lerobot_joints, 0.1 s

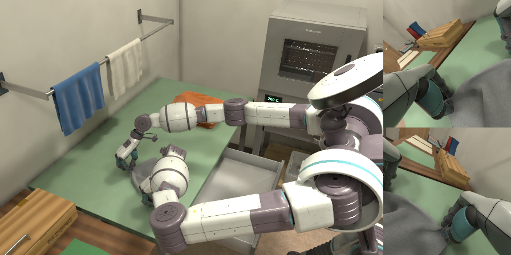R joints 96 15 -80 43 100 -51 -45, 953 -15 842, 1 1 -100, 47 88 2, 0, tips 20 40 153, 31 59 154, 7 60 154. L joints 96 27 -92 93 45 -103 127, 749 95 823, -2 -3 -100, -49 -87 3, 13, tips 21 -32 153, 30 -65 155, 6 -67 155. Torso joints 469. Base. Camera 171 953 1938, 34 -75 -57, -91 -42 1
{"right_j1.pos": 96.5, "right_j2.pos": 15.2, "right_j3.pos": -79.6, "right_j4.pos": 43.3, "right_j5.pos": 100.4, "right_j6.pos": -51.5, "right_j7.pos": -45.5, "right_grip.pos": 0, "right_thumb_x.pos": 20.5, "right_thumb_y.pos": 39.6, "right_thumb_z.pos": 153.4, "right_index_x.pos": 31.4, "right_index_y.pos": 58.8, "right_index_z.pos": 153.7, "right_middle_x.pos": 7.2, "right_middle_y.pos": 59.5, "right_middle_z.pos": 153.8, "left_j1.pos": 95.7, "left_j2.pos": 27.4, "left_j3.pos": -92.2, "left_j4.pos": 93.4, "left_j5.pos": 45.3, "left_j6.pos": -102.5, "left_j7.pos": 127.5, "left_grip.pos": 11, "left_thumb_x.pos": 20.9, "left_thumb_y.pos": -32.3, "left_thumb_z.pos": 153.5, "left_index_x.pos": 29.5, "left_index_y.pos": -64.6, "left_index_z.pos": 154.9, "left_middle_x.pos": 5.6, "left_middle_y.pos": -67.1, "left_middle_z.pos": 154.7, "t1.pos": 469.4, "forward.pos": 0.0, "left.pos": 0.0, "turn_left.pos": 0.0}

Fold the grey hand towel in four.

{"right_j1.pos": 96.5, "right_j2.pos": 15.0, "right_j3.pos": -79.5, "right_j4.pos": 43.0, "right_j5.pos": 100.4, "right_j6.pos": -51.5, "right_j7.pos": -45.7, "right_grip.pos": 0, "right_thumb_x.pos": 24.5, "right_thumb_y.pos": 72.7, "right_thumb_z.pos": 141.2, "right_index_x.pos": 27.9, "right_index_y.pos": 40.5, "right_index_z.pos": 145.4, "right_middle_x.pos": 6.5, "right_middle_y.pos": 51.2, "right_middle_z.pos": 149.3, "left_j1.pos": 95.6, "left_j2.pos": 27.2, "left_j3.pos": -92.5, "left_j4.pos": 93.1, "left_j5.pos": 44.9, "left_j6.pos": -102.5, "left_j7.pos": 127.6, "left_grip.pos": 5, "left_thumb_x.pos": 21.8, "left_thumb_y.pos": -33.0, "left_thumb_z.pos": 153.5, "left_index_x.pos": 29.5, "left_index_y.pos": -61.0, "left_index_z.pos": 154.6, "left_middle_x.pos": 5.6, "left_middle_y.pos": -61.1, "left_middle_z.pos": 154.7, "t1.pos": 469.2, "forward.pos": -0.2, "left.pos": -0.1, "turn_left.pos": 0.0}
